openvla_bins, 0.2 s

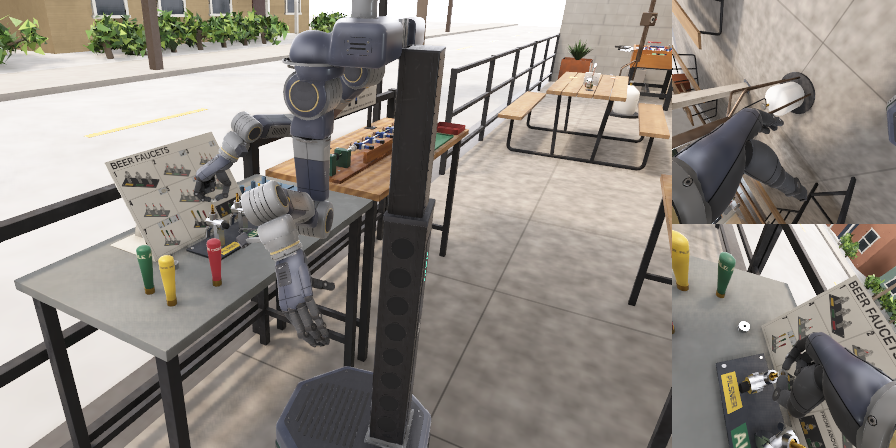R -354 -64 1407, 0 90 43, -96 11 -24, 3, tips 18 33 106, 18 58 108, 7 45 64, -10 42 58, -22 41 52. L -26 169 933, 67 54 51, 22 -80 56, 96, tips 15 12 123, 21 -106 124, 4 -106 125, -13 -107 122, -28 -104 102. Base. Camera 682, 3 -91 -42

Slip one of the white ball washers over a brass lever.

126 131 129 126 127 127 0 128 128 128 128 128 128 128 128 128 128 128 128 128 128 128 128 128 128 128 128 128 255 128 128 128 128 128 128 128 128 128 128 128 128 128 128 128 128 128 128
